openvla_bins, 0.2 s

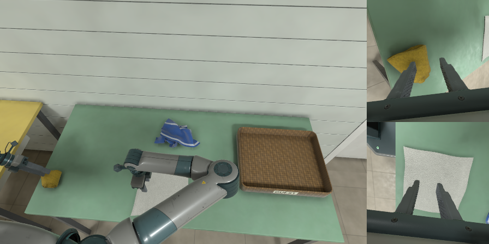R -178 296 1080, 2 59 81, 11 -80 58, 40. L -743 273 1232, 64 48 61, 77 -32 -55, 56. Base. Camera 1228, -2 -58 -81

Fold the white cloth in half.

128 128 128 128 128 128 80 155 126 113 150 128 171 111 128 128 128
